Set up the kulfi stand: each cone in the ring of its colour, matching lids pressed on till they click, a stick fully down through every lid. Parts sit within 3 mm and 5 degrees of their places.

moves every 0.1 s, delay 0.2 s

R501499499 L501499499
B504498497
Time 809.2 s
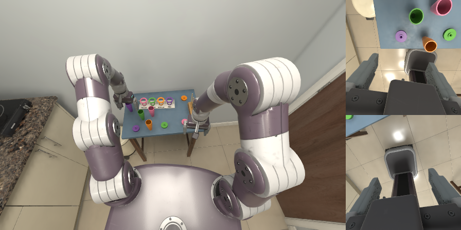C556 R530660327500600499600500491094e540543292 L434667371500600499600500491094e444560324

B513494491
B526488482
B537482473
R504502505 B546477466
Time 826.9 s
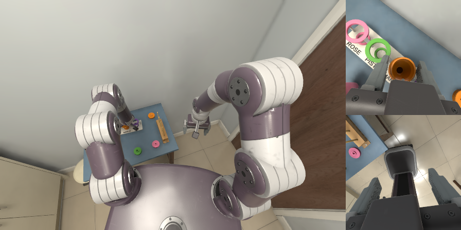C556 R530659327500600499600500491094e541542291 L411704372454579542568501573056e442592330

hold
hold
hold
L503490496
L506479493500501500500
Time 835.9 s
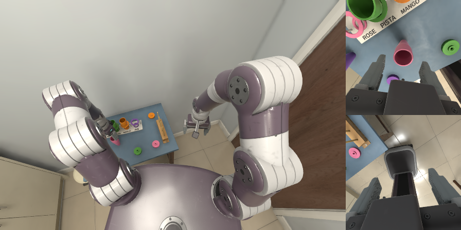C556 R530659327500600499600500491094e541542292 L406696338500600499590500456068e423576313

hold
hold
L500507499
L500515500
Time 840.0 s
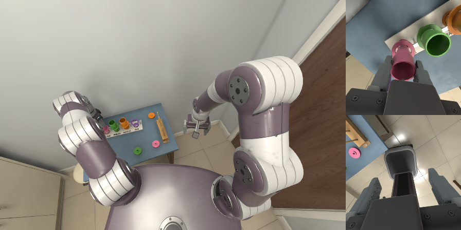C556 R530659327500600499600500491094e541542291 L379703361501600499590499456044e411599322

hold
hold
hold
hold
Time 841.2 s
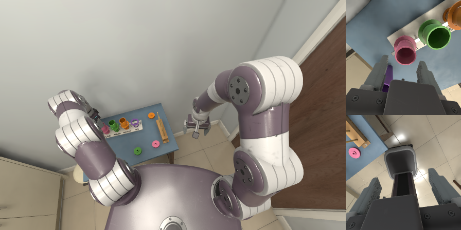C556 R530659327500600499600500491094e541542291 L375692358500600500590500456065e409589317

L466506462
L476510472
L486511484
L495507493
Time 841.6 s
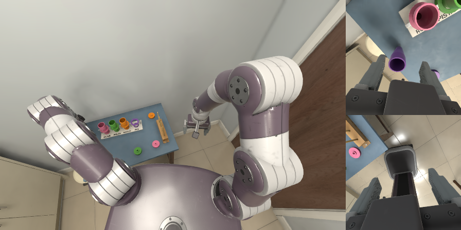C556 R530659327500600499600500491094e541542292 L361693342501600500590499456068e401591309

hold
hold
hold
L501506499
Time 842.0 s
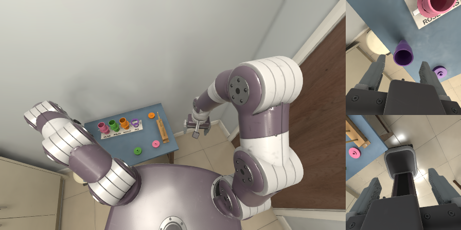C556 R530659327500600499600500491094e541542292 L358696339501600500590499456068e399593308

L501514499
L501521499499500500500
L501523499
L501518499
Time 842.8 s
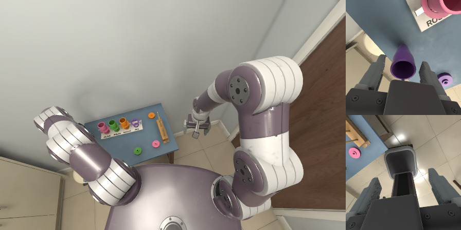C556 R530659327500600499600500491094e541542292 L358708339501600499590499456068e398602309

L501499499501500500471
hold
hold
hold
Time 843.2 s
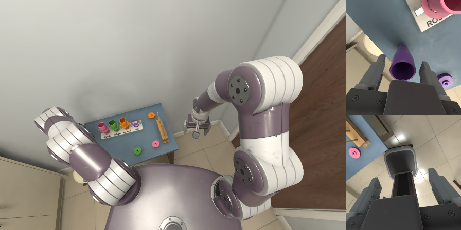C556 R530659327500600499600500491094e541542292 L358708340501600500590499456046e398602309

L501497499
L501489499500500500495
L502479500
L504466501
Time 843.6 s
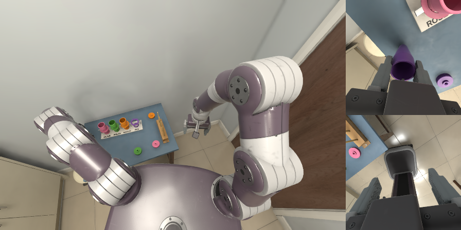C556 R530659327500600499600500491094e541542292 L358706340501600500590499456043e398601309

L508456502
L515452505
L522453509
L530458514
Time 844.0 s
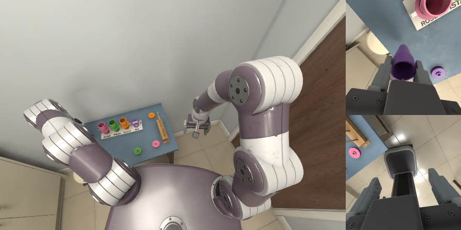C556 R530659327500600499600500491094e541542292 L361690341500600500590500456043e402586308

L537466517
L543475520
L546482521
L547487522
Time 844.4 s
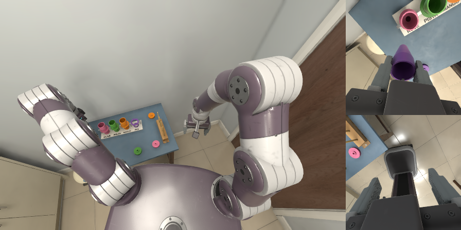C556 R530659327500600499600500491094e541542292 L376675348500600500590500456043e413573311

L548489523
L549490523
L549490522500500500500
L549490522
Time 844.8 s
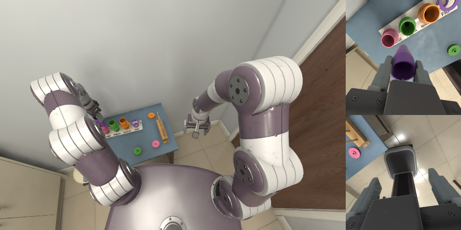C556 R530659327500600499600499491094e541542292 L395670358500600499590500456043e424568315

L548490523
L548493523
L547499522
L542513519
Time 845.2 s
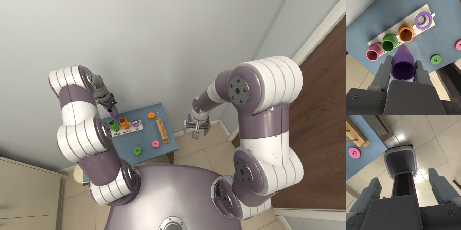C556 R530659327500600499600500491094e540542292 L415667368499600499590500456043e435566319

L534528515
L523539510
L513542505
L507534501
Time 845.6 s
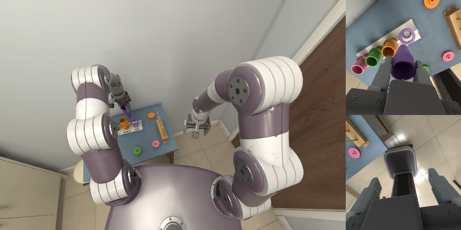C556 R530659327500600499600500491094e540542291 L429677375500600499590500456043e441573326

L503522500
L502511499
hold
hold
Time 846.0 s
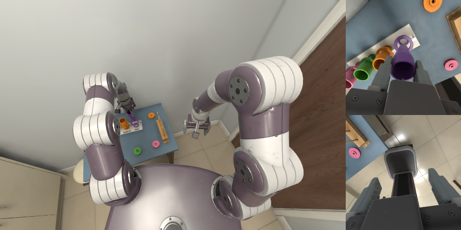C556 R530659327500600499600500491094e541542291 L431688376500600499590500456043e442581329

hold
L500510498
L499522498
L500532499
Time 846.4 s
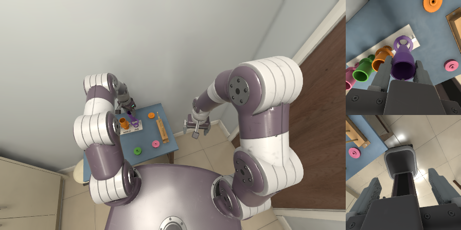C556 R530659327500600499600500491094e540542292 L431690376500600499590500456043e442582330

L500535499
L501528498
L501517499501500500515
L501507499
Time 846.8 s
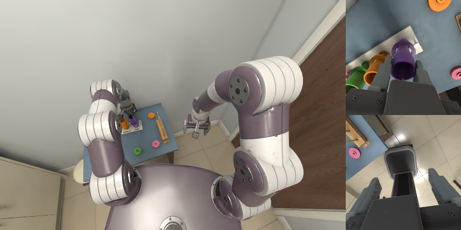C556 R530659327500600499600500491094e541542291 L430704375500600499590499456043e441592333

hold
hold
hold
hold
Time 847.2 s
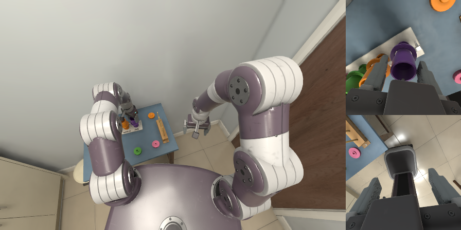C556 R530659327500600499600500491094e540542291 L430706376500600499590500456058e441594334

hold
hold
hold
hold
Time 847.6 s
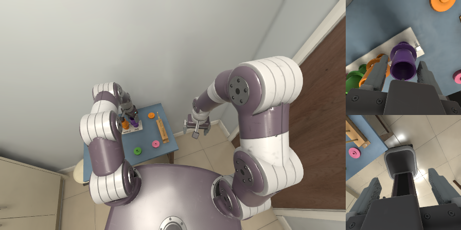C556 R530659327500600499600500491094e540542291 L430706376500600499590500456058e441594334

hold
hold
hold
hold
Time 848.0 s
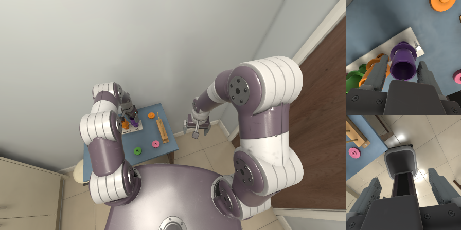C556 R530659327500600499600500491094e540542291 L430706376500600499590500456058e441594334

hold
hold
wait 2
L501489499
L501479498
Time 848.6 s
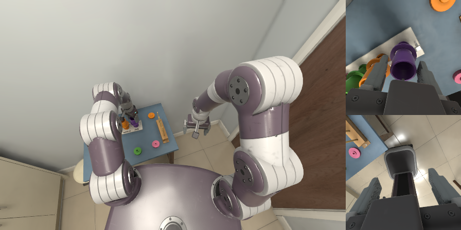C556 R530659327500600499600500491094e540542291 L430706376500600499590500456058e441594334

L506472494
L512472488500500500503
L523481478
L533493469499500500508
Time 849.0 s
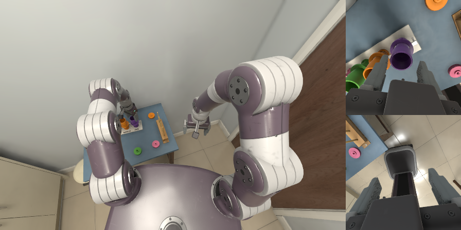C556 R530659327500600499600500491094e541542291 L433696373500600500590500456060e443584330

L539503464
L540509462500500499506
L540513463500500499500
L540514463
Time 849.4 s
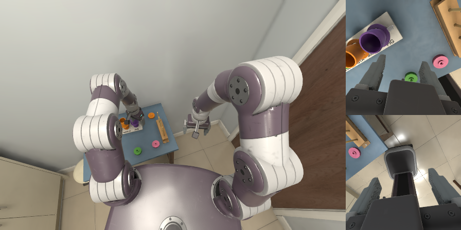C556 R530659327500600499600500491094e540542292 L448696359500600500590500456074e451578326

L539516463
L537519464
L532527469
L525532476
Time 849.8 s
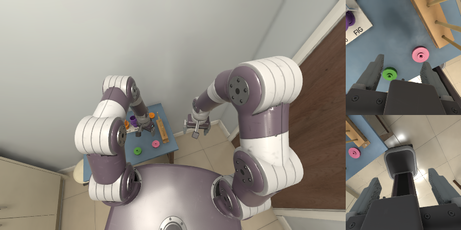C556 R530659327500600499600500491094e540542292 L464703344500600500590500456074e462579324

Re500500501 L515529486e513526501
L507521493
L503511498
hold
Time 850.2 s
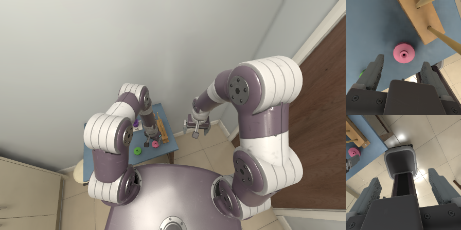C556 R530659327500600499600500491094e540542292 L471715337500600499590500456074e469589325

L500499499
hold
L500501499
L500507500
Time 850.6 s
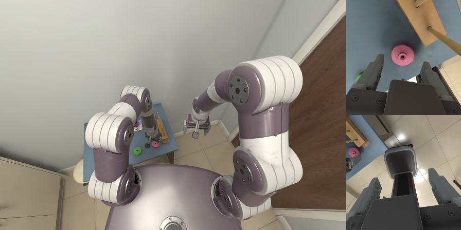C556 R530659327500600499600500491094e540542292 L471716337500600499590499456074e469590325

L499514500
L499520499
L500521499
L500517499
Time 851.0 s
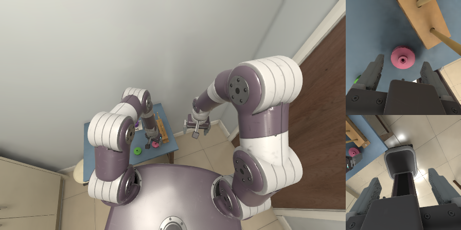C556 R530659327500600499600500491094e540542292 L471722337500600499590499456074e469596327

L500510499
L500504499
hold
hold
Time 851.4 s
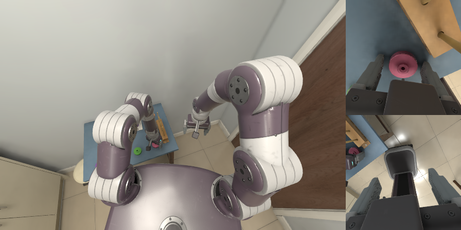C556 R530659327500600499600500491094e540542292 L471727337500600499590499456074e469601327

L500499499500500500466
hold
hold
hold
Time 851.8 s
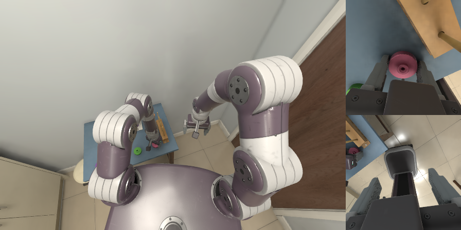C556 R530659327500600499600500491094e540542292 L471727337500600499590499456052e469601327

L500498500
L499491500
L495482501
Re500500501 L484474503e487475504
Re500500502 L472469506e478470511
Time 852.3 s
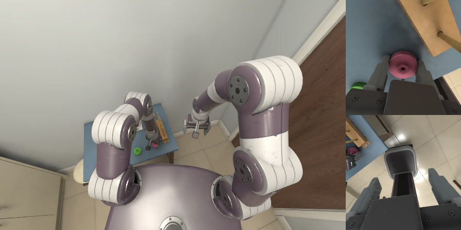C556 R530659327500600499600500491094e540542292 L470724338500600499590499456052e468597327

Re500500502 L462471509e469472510
L456476510e464479503
Re500500500 L453480510e462483499
L451481511
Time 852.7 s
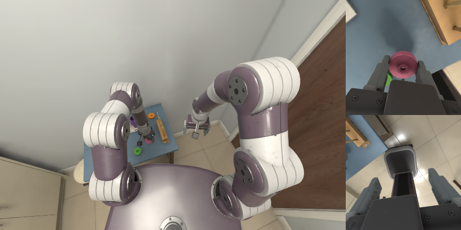C556 R530660327500600499600500491094e540543292 L455713342501600499590499456052e455587329

L451482511500500501500
L451483511
L451483512
L451483512
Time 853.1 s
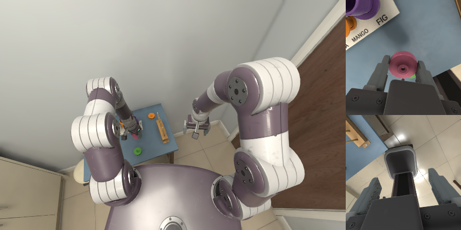C556 R530660327500600499600500491094e540543292 L435705347501600499590499456052e440582327

L451483512
L451483512
L451483512
L452483511
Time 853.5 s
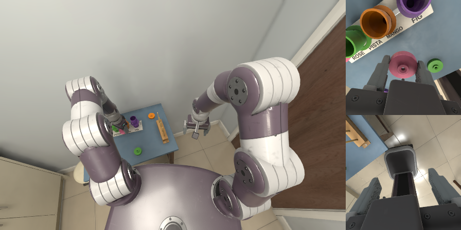C556 R530660327500600499600500491094e540543292 L414698352501600499590499456052e428580323

L452483512
L452483512
L454486511
L458489510
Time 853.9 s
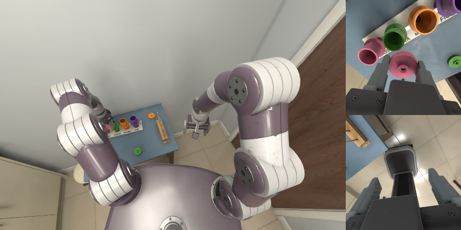C556 R530660327500600499600500491094e541543292 L393692358501600499590499456052e418581321

L469496507
L482502504
L493503501
hold
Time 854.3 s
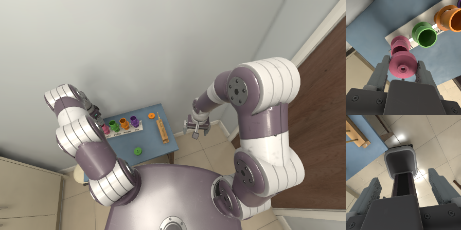C556 R530660327500600499600500491094e541543292 L380690361501600499590499456052e412587321

hold
hold
hold
hold
L501507500
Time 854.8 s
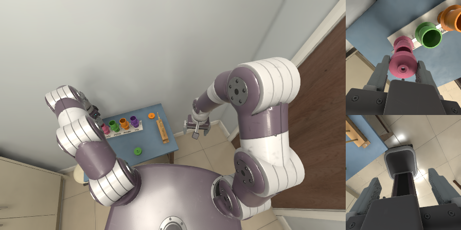C556 R530660327500600499600500491094e541543292 L379691362501600499590499456052e412588321

L502516500
L502522499
L501523499
L500520499
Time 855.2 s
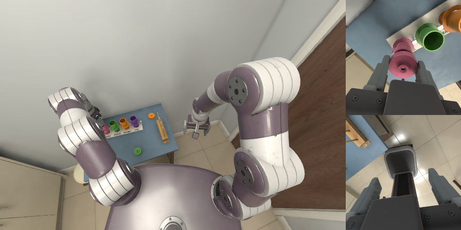C556 R530660327500600499600500491094e541543292 L379697362501600499590499456052e411593322

L501516498
L501512498
L502511498
L502512498
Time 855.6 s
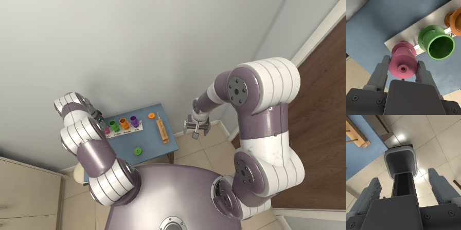C556 R530660327500600499600500491094e540543292 L379703362501600500590499456052e410598323

hold
L501511499
hold
L502510499499500500510
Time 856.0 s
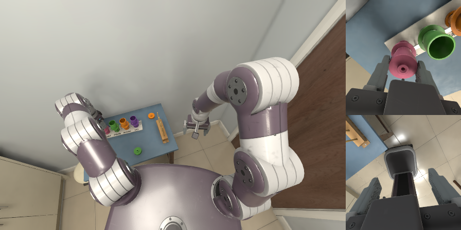C556 R530660327500600499600500491094e540543293 L378704363500600500590500456052e409599324

L501505498500500500505
L501500498500500500506
L499492500
L501492499
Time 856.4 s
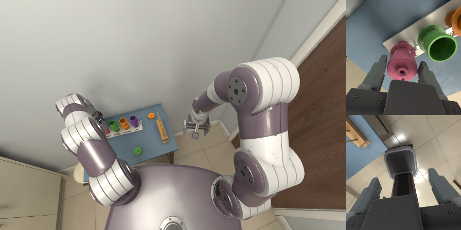C556 R530660327500600499600499491094e541543292 L379705361500600499590499456062e410599323

L502486498
L502478497
L501474492
L502475484
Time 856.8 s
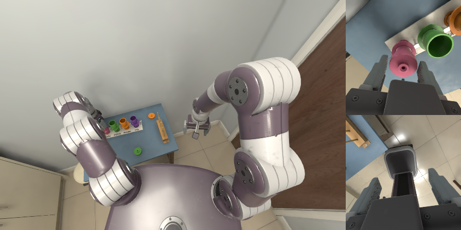C556 R530660327500600499600500491094e541543292 L379699362500600500590500456060e411594322

L503486468500499500500
L505500454500498500508
L505512448499497499500
L505518447499497499505
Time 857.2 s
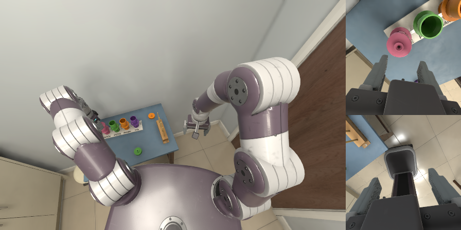C556 R530660327500600499600500491094e541543292 L380694349500600500590500457068e410583316

L505521447
L506522448500498500500
L506522449
L505521449499498501500
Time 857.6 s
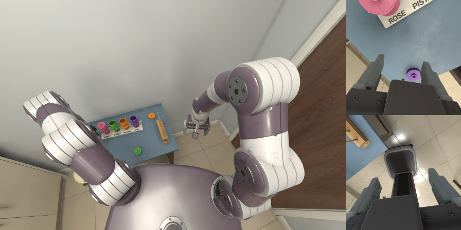C556 R530660327500600499600500491094e541543292 L382703327501600500592499461073e406583307

L504522451499497501500
L505524456
L504521469500499500500
L502516482
